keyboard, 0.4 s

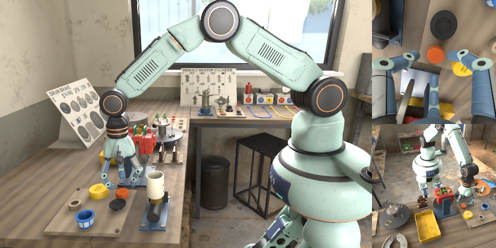R -197 417 687, 0 100 0, -96 0 26, 56, tips 0 -36 147, 31 18 147, -31 18 147. Base. Camera 486, 0 32 95, 100 0 0

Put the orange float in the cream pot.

> a3 f32 x10 thumb 0 5 0 index -4 -3 0 middle 4 -3 0
